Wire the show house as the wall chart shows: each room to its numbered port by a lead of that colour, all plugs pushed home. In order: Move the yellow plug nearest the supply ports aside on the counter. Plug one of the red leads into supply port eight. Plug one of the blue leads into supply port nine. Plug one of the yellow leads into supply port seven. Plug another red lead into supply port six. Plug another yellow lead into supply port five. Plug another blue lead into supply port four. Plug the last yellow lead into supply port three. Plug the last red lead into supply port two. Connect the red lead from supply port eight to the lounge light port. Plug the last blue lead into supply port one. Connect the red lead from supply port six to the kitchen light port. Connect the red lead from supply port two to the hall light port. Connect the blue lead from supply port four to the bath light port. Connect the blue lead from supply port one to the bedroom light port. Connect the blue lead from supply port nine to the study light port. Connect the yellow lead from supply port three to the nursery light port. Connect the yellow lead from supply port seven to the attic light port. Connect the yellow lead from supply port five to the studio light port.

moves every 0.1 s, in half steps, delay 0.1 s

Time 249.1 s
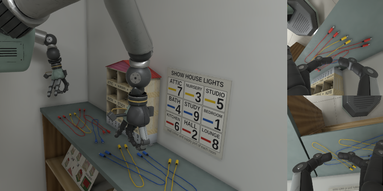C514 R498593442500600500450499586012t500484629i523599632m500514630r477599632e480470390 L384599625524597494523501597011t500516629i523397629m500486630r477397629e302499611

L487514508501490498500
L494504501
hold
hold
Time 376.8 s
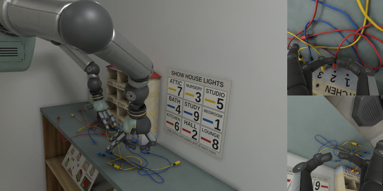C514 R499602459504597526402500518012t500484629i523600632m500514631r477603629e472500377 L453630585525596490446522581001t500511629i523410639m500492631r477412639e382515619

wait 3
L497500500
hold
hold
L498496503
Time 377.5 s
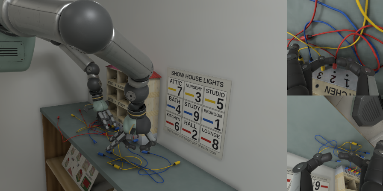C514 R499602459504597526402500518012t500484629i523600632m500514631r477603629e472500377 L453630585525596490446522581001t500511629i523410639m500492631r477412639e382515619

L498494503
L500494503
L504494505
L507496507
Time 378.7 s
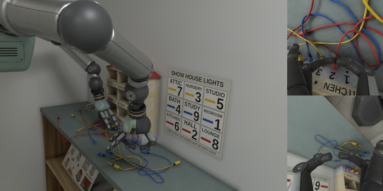C514 R499602459504597526402500518012t500484629i523600632m500514631r477603629e472500377 L455630587526596491447522582001t500511629i523411640m500492631r477412639e382515619

L503500502505500489500i500504502r500505503e496500502
L508498506506500492500i500503502r500506503
L513496509503500495500i500505502r500506503
L516494512
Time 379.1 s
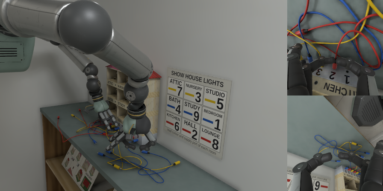C514 R499602459504597526402500518012t500484629i523600632m500514631r477603629e472500377 L455631588531595494448522583001t500511629i523417643m500492630r477419643e381515620

L519492511
L519492511i500502501r500502501
L521492512
hold
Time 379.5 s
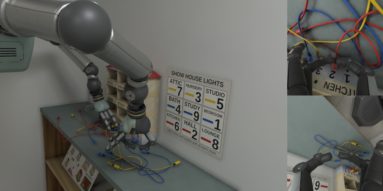C514 R499602459504597526402500518012t500484629i523600632m500514631r477603629e473500377 L456630588531595494448522583001t500511629i523421645m500492631r477421645e382515619

hold
L513492509
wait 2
L510494507
L504496505
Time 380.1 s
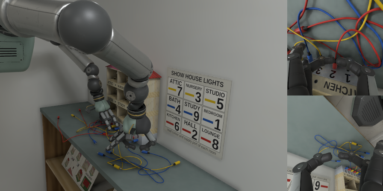C514 R499602459504597526402500518012t500484629i523600632m500514631r477603629e473500377 L456631588531595494448522583001t500511629i523422645m500492631r477422645e382515619

L500498503498500499500
L497498500
L496498499t500499499i500494497m500504498r500494497
L494498498t500502500i500484491m500498499r500486492
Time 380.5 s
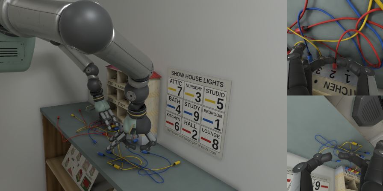C514 R500602459504597526402500518012t500484629i523600632m500514631r477603629e472500377 L456631588531595493448523583001t500511629i523421644m500492631r477421644e381515620

L492496497t500505500i500484490m500494500r500479487
L489494495i500487491m500494500
L486488492i500488491r500489492
L483482490500502500500i500492494r500495495
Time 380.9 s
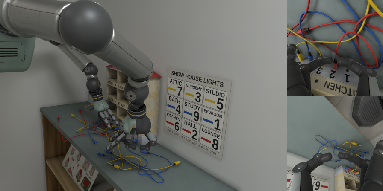C514 R499602459504597526402500518012t500484629i523600632m500514631r477603629e472500377 L455629587531595493448523583010t500515629i523402633m500487631r477400632e380514620

L482478487502504501500i500495496
L483476483503510502500
L489472475506524502500
L493472468509540501500r500498498e524474497
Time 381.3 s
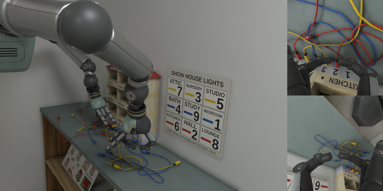C514 R499602459504597526402500518012t500484629i523600632m500514631r477603629e472500377 L451624583529595493457520588012t500516629i523398629m500486631r477402633e379511621

L499476463512554501500
L501482457516566502500r500498498
L501492454516570502500r500495495
L504500453516570499500
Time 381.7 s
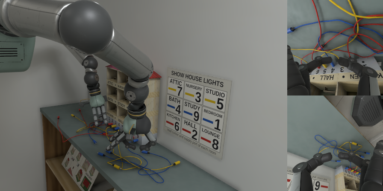C514 R499602459504597526402500518012t500484629i523600632m500514631r477603629e472500377 L452621574524597491502509600012t500516629i523398629m500486631r477403634e387507619

L502508460513562495500e545494478
L501512464512554494500
L500510476508538496500
L498506486504522498500
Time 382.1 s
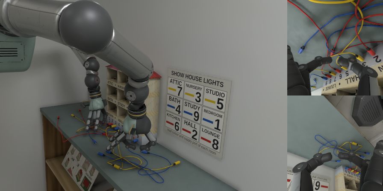C514 R499602459504597526402500518012t500484629i523600632m500514631r477603629e472500377 L453623566523597490541500591012t500516629i523398629m500486631r477402633e395506615

L497502493501510498500
hold
hold
L499504502496500499500
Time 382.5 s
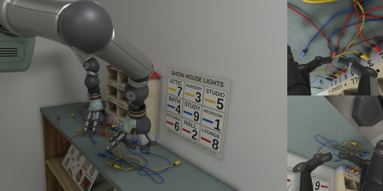C514 R499602459504597526402500518012t500484629i523600632m500514631r477603629e472500377 L453623565523597489545499589012t500516629i523398629m500486631r477402633e395506615

L502510501493502503500
L502522501493500503500
L502532501
L499536502
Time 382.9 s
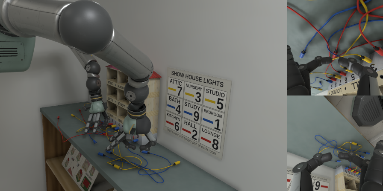C514 R499602459504597526402500518012t500484629i523600632m500514631r477603629e472500377 L454628566522596485546503589012t500516629i523398629m500486631r477402633e395510614

L497532500e491536496
L497526500
L494520501
hold
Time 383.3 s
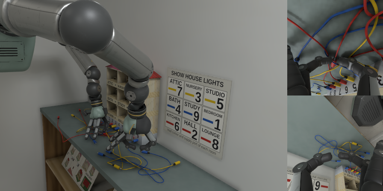C514 R499602459504597526402500518012t500484629i523600632m500514631r477603629e472500377 L454634566522596485546503589011t500516628i523398629m500487629r477402633e394515613

L494506501t500500501
Lr500495495
Lm500498502
Lr500494494
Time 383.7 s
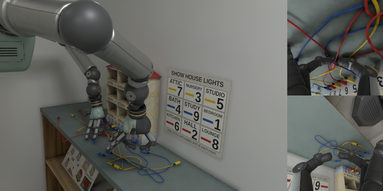C514 R499602458504597526402500518012t500484629i523600632m500514631r477603629e472500377 L454634566522596485546503589011t500516629i523398629m500487629r477401632e394515613

Lm500498503
Lr500494494
Lr500497497
Lm500497503
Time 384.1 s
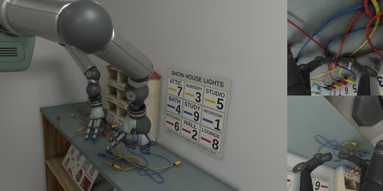C514 R499602458504597526402500518012t500484629i523600632m500514631r477603629e472500377 L454634566523596486546503589011t500516629i523398629m500487630r477400631e394515613

Lr500498498
hold
Lr500501500
L493502503
